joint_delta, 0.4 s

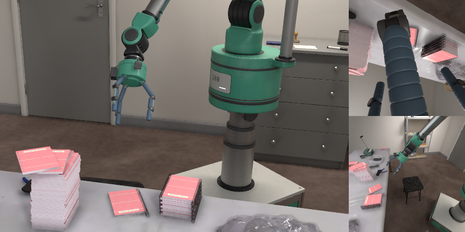R joints -13 7 70 61 73 26 14, 820 315 187, 41 53 -75, -76 -25 -60, 128. Torso joints 159. Camera 1486 1544 718, -54 -77 -35, -83 56 3

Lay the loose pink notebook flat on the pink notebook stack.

R471620489362481542385500
